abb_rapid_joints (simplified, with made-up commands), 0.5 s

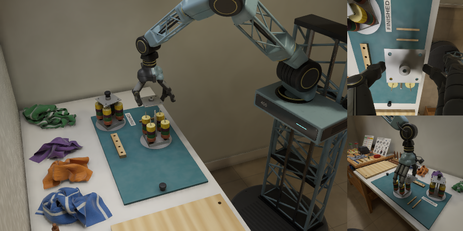R joints 8 42 -48 108 40 50 116, 513 -436 193, -2 0 -100, -97 22 2, 86, tips 0 -57 176, 30 98 175, 0 52 178, -30 95 176. Torso joints 571. Camera 1274 897 1104, -46 -70 -55, -83 55 0
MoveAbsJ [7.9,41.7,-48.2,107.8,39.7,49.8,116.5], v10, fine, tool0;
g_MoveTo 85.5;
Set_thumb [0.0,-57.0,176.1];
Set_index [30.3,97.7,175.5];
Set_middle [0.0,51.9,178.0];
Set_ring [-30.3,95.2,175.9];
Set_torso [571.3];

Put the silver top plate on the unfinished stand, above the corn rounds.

MoveAbsJ [-0.5,38.8,-49.7,111.1,38.2,49.5,122.7], v200, fine, tool0;
g_MoveTo 70.9;
Set_thumb [0.0,-35.4,174.1];
Set_index [30.3,97.9,175.4];
Set_middle [0.0,20.3,172.8];
Set_ring [-30.3,94.9,176.0];
